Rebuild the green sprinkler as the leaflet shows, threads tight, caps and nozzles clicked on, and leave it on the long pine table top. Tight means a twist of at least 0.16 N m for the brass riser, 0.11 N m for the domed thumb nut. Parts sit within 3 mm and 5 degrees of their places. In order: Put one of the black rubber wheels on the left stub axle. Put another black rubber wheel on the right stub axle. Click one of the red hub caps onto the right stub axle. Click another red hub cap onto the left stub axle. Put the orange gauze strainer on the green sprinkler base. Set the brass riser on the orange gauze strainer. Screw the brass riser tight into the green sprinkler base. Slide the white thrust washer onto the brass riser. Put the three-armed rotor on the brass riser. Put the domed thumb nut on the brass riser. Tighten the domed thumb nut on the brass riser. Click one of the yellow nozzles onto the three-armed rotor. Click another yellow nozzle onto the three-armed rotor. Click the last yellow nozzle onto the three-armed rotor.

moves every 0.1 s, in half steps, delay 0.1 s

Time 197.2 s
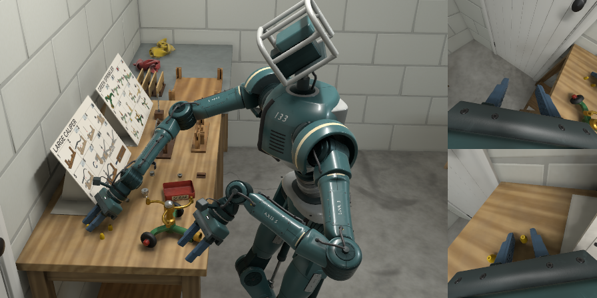C531 R386774589431563464453500588033e465708664 L475733509434570473462500593056e572714485

hold
hold
hold
R500500500500500500475
hold
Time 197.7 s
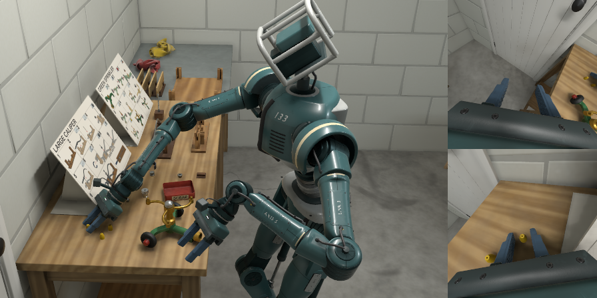C531 R386775589431563464453500589032e465709663 L475733509434570473462500593056e572714485

hold
hold
hold
hold
hold
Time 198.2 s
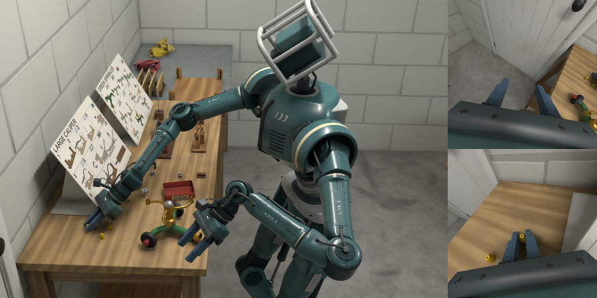C531 R386775589431563464453500589014e465709663 L475733509434570473462500593056e572714485

hold
R500496500 L496500514500502500500
R500488500 L489500530500506500497
R502474501 L481500553500512500500
R507460505 L474502574500518500495
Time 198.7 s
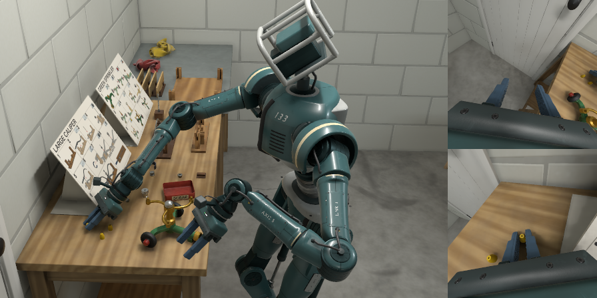C531 R386773589431563464453500588014e465709664 L473733514433570476465500594053e569716485

R520452513 L469502589500520500500e433542534
R539450521 L467502599500522500500e428542540
R555456533 L466502603500524500500e427534542
R567464541501496498500 L466502603500524500495e428526545
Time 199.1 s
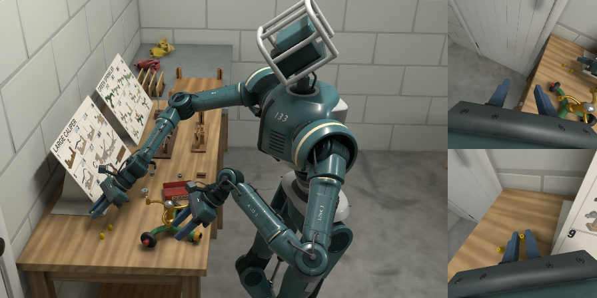C531 R393762593431563464453500589014e464703673 L466734535431571487481500598050e555724492

R566464544503492497500 L466502601500524500500e431522546
R562460543503488497500 L470504594500522500500
R564458537504484495500 L474514578500518500500
R568458530504484495500 L481522557502514501500
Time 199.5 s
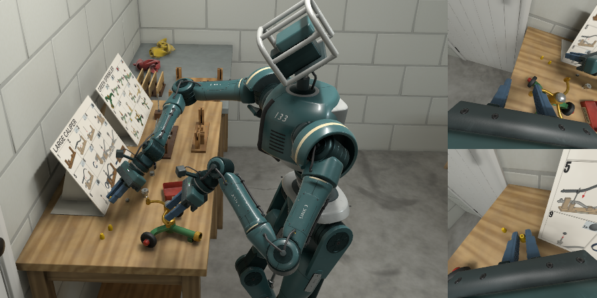C531 R407753602434564460447499585014e466697689 L459735556430571498498501600045e540729503

R573458517503486497500 L490524533502510501500
R579460504501490498500 L497522512
R580458492498494499500 L498514504
R581458481497496501500 L500508500
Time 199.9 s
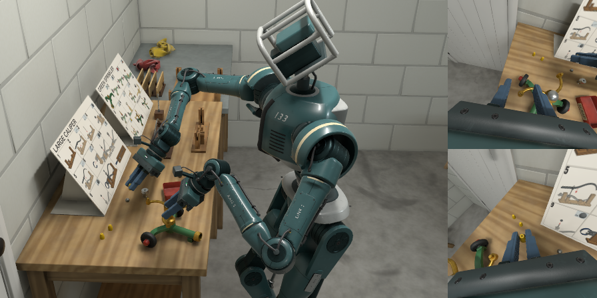C531 R424744605439566455440498580014e470691700 L457740562429571503504500600045e537732506

R576464472497498503500
R568474469497498503500
R550496476497500501500
R531512483497500501500
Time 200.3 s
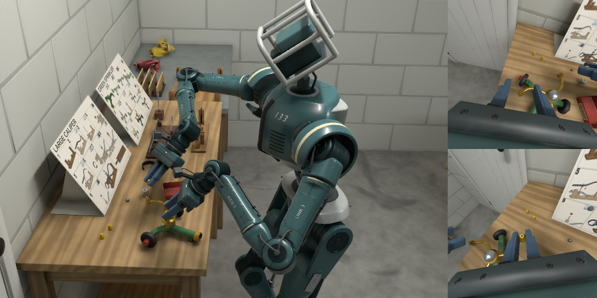C531 R440737599439563453439499579014e469690699 L457740562429571503504500600045e537732506

R514520493
R505520498
R501514498
R498508499
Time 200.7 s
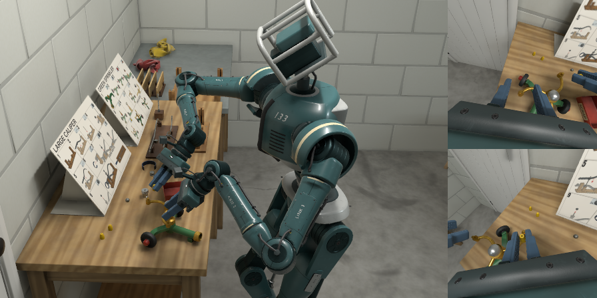C531 R443741597438563452439500579014e468693697 L457740562429571503504500600045e537732506

hold
hold
hold
R485502489 L498512504500500500497
R471502481 L497524507500500500487
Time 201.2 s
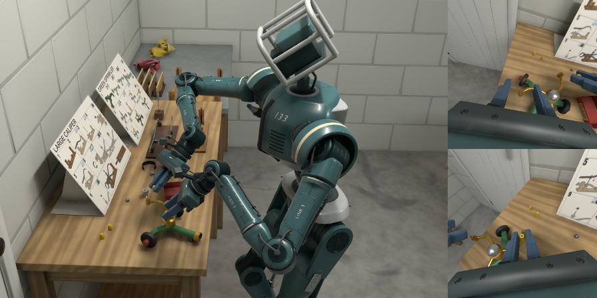C531 R442742597438563452439500579014e468693697 L457740562429571503504500600045e537732506

R475502482 L498534505
R483502488 L498534504
R492500494 L501528503
L499516502
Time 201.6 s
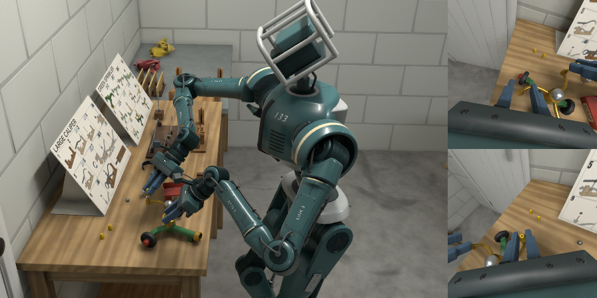C531 R437742594438563453439500579014e467693693 L456747564429571503504500600032e539734507

L500506500
hold
L500500500500500500468
hold
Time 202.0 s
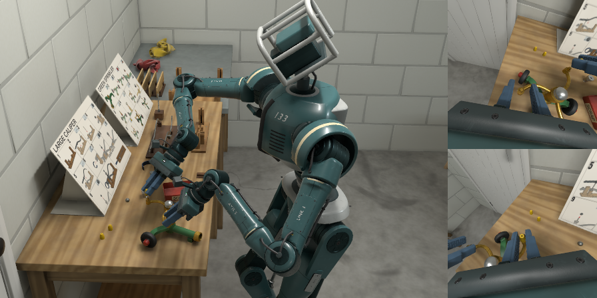C531 R437742594438563452439500579014e467693693 L456749564429571503504500600032e540735507

L500500500
hold
hold
hold
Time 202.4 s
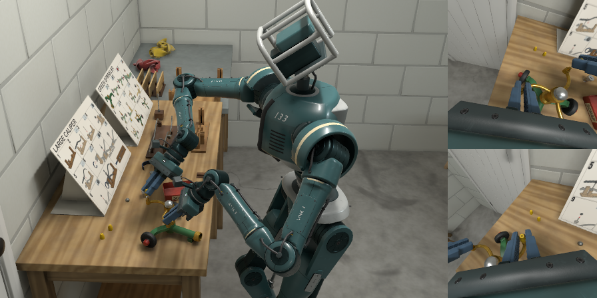C531 R437742594438563452439500579014e467693693 L456749564429571503504500600008e540735507

hold
R500504500
R500508500
R500510500
R500512500
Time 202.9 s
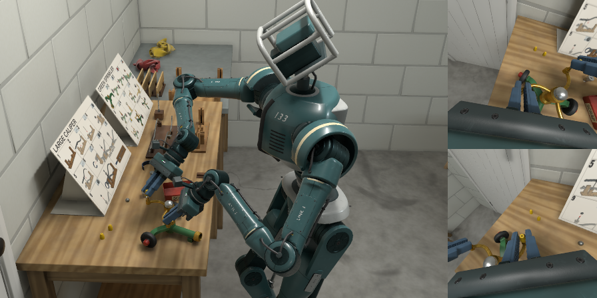C531 R437743594438563453439500579014e467694693 L456749564429571503504500600007e540735507

R500520500
R500526500
R502518501
R502508501
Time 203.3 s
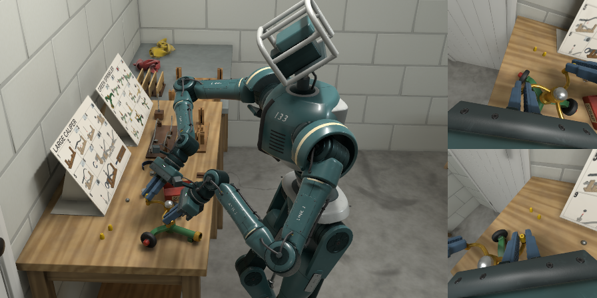C531 R437747593438562452439500579014e467696693 L456749564429571503504500600007e540735507

hold
hold
R502508501
R502510501
R502512501
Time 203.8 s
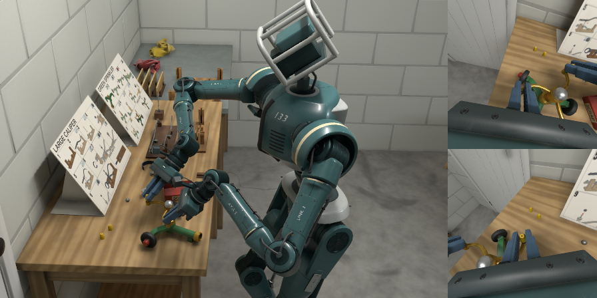C531 R437748593438562452439500579014e467697693 L456749564429571503504500600007e540735507

R502514501
R502516501
R502518501
hold
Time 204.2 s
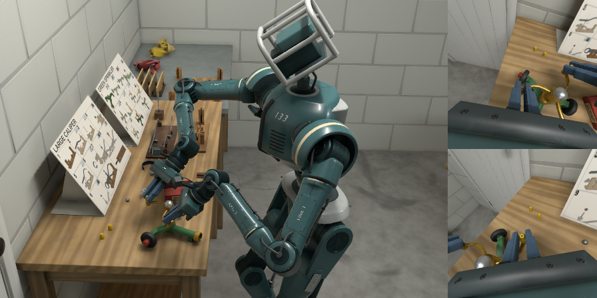C531 R437749593438562452439500579014e467698692 L456749564429571503504500600007e540735507

hold
R502506501
R502502501
R502496501
R502492501
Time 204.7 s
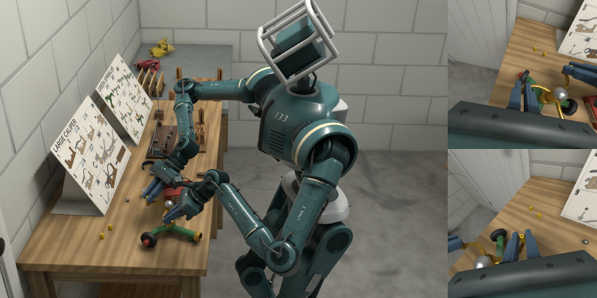C531 R437749593438562452439500579014e467698692 L456749564429570503504500600007e540735507

R500488500
R500486500
hold
hold
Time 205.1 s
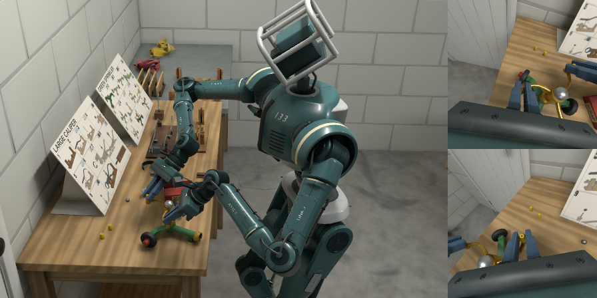C531 R437747593439563453439500579014e467696693 L456749564429571503504500600007e540735507

hold
R500502500
R500506500499500502522 L500498500500500500529
R499508502
hold
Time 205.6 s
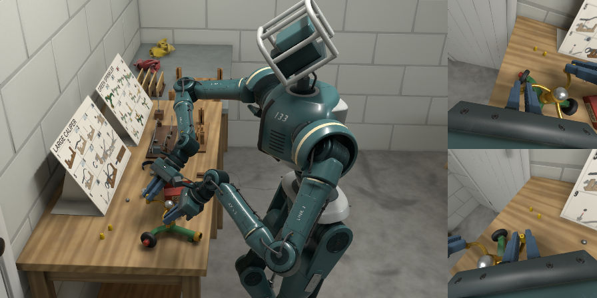C531 R437748594438562452439500579018e467697693 L456749564429571503504500600015e540735507

R500502500
hold
L500502500
R500498500 L500500500
R500492500 L500492500
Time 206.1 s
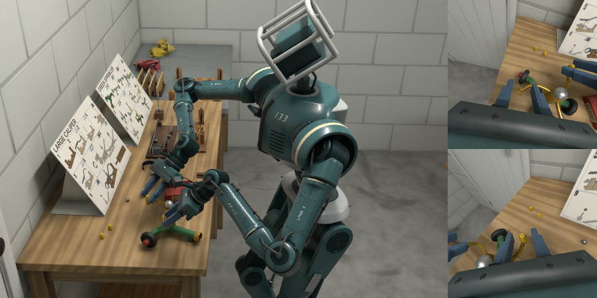C531 R437748594438562452439499579036e467697693 L456749564429571503504500600036e540735507

R500482500e497482501 L501482498
R502466505 L506466496e493494501
R500452509 L513450490500498500500
R488454512 L520448474500494500500
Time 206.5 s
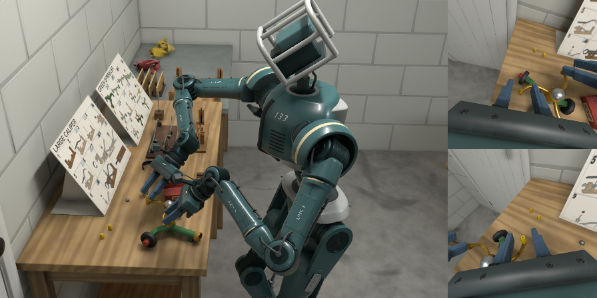C531 R437744594438562452439500579036e467694693 L457745563429571503504500600036e539734507

R469466515499500502503 L524456451500488500500
R446490518500498504500 L527472429500484500500
R427510518500494504503 L530486408500480500500
R422524514498492504500 L530494397500476500500e564480454
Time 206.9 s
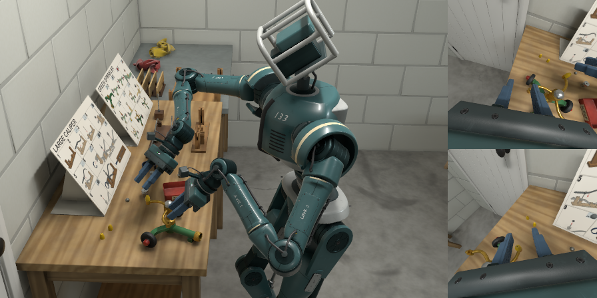C531 R431737597437561452438499579039e468689697 L462735553429571497496500600036e542729501

R426532509498490504503 L528496397498476499500e566478459
R434544501501488503500 L529496395498476499500e570470461
R440552491500488500500 L528496397500476500500e571464463
R454564475502490496500 L527498405500478500500e565464467
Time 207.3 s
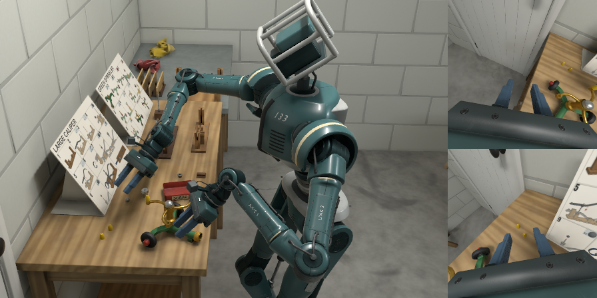C531 R414744599440560447433497574045e468691697 L469734530431571484478500598036e558724491

R465570465502490495503 L525496415500480500500e554464476
R476570461500492496500 L519498438500486500500
R488566464500496496500 L512500462500490500500
R496554474 L505500483
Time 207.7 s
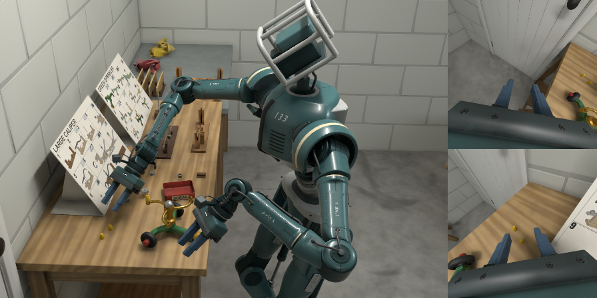C531 R405758593446562443427499568048e465695686 L474733512434570475464500593036e570716485

R499540487501498498500
R500524496
R501512498
hold
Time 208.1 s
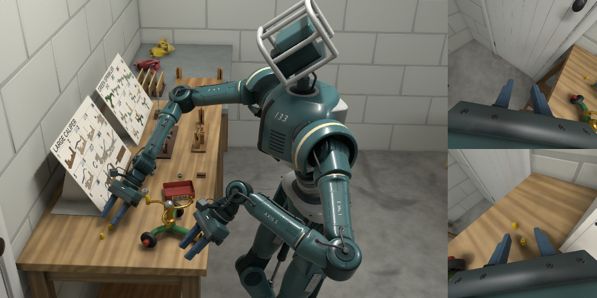C531 R404768589448563443426500567048e464700680 L475733509434570473462500592036e572715485

hold
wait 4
R500502500
hold
R500500500
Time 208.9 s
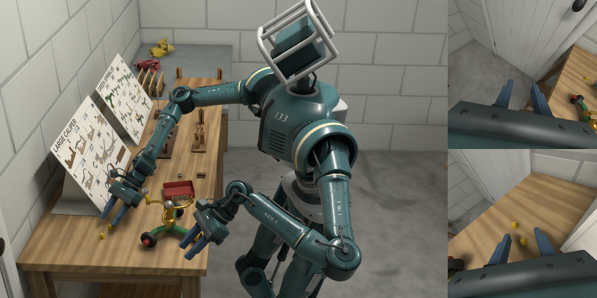C531 R404768589448563443426500567048e464701680 L475733510434570473462500593036e572715485

hold
hold
R501512498500500500494
R503524497500500500485
R503528497
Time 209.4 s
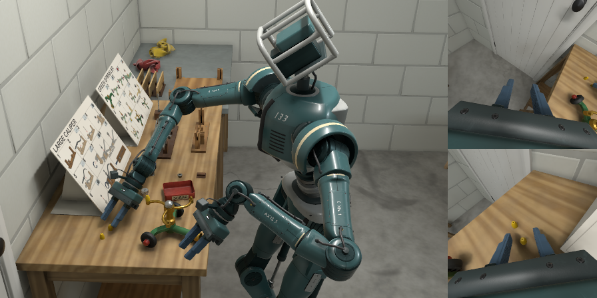C531 R405770589448563443426500567040e465701680 L475733510434570473462500593036e572715485

R502524496
R501516498
R498508499
hold
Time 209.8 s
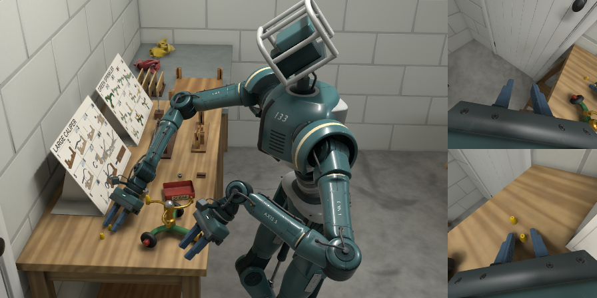C531 R405775588448563443426500567033e465705678 L475733510434570473462500593036e572715485

hold
hold
R500500500500500500474
hold
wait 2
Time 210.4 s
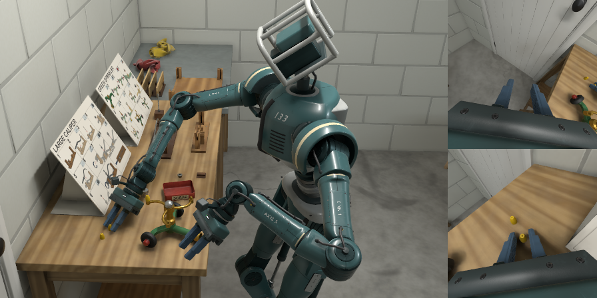C531 R405775588448563443426500567021e465705678 L475733510434570473462500593036e572715485

hold
hold
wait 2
R500496500 L494500513500502500500
R500488500 L487500529500506500500
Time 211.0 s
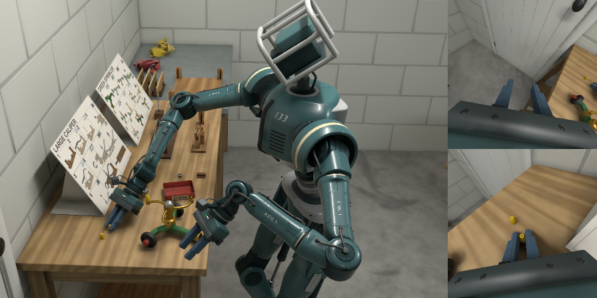C531 R405775588448563443426500567014e465705678 L475733510434570473462500593036e572715485

R499472502 L479502552500512500500
R501454503 L473502571500516500500
R504432506503500499500 L468502587500518500500
R508418512505500498500 L465502594500520500500
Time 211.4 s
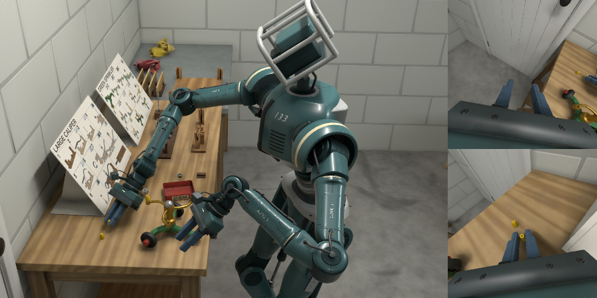C531 R405768589448563443426500567014e465701680 L470733520432570479470500595036e563720488

R516414518507498499500 L467502590500518500500
R530416522508498497500 L471502581500516500500e439526539
R546424520508500497500 L480502561500514500500e458520532
R561438516507500499500 L488502536500508500500
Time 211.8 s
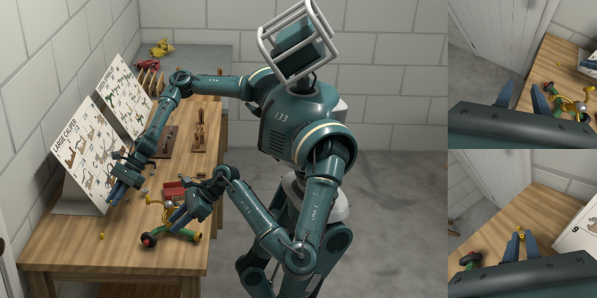C531 R409750592449566445426498567014e464685686 L463734540430571488483500599036e547727497

R577452508505500498500 L495502515
R588460499
R595470492 L500500500
R599478485498500499500
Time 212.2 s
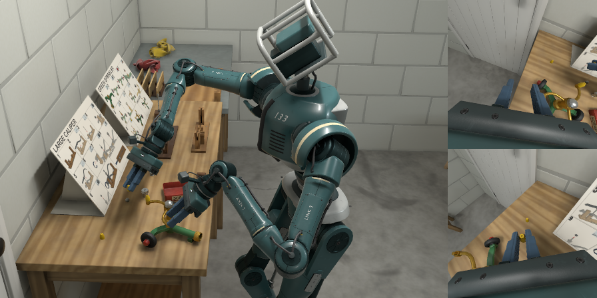C531 R425738594449569448426496567014e467678693 L462734545430571490487500599036e544729499

R597484479495500502500
R593492478493500501500
R581496479493500501500
R564500484492500503500
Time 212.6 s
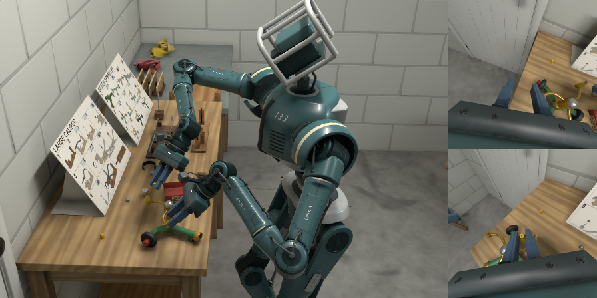C531 R447734590449567446426498567014e466680692 L462734545430571491487500599036e544728499

R542502490493502501500
R522502494496502500500
R510502498
hold
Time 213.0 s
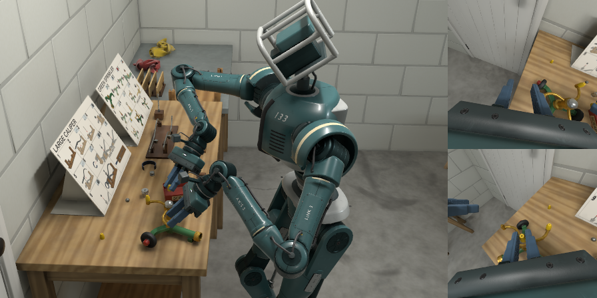C531 R457735588447563443427500568014e465683689 L462734545430571490487500599036e544728499

hold
hold
B499501499
B499504495
B498507490
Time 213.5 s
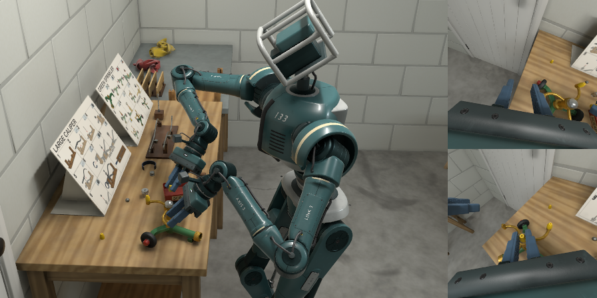C531 R457735588447563443427500568014e465684689 L462734545430571491487500599036e544728499

B498510485
B497514481
B496518476
B495521472
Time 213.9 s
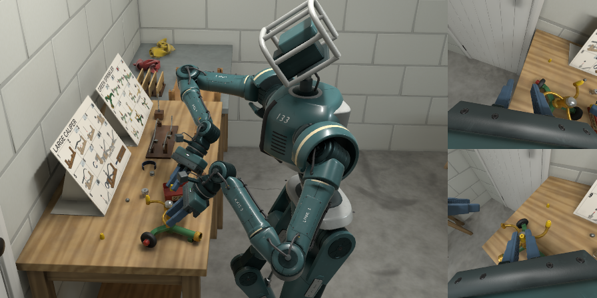C531 R458735589445563446430500571014e471683689 L461734546430571494491500600036e541728496

B494524467
B494526464
B494528461
R500500500 B494531457
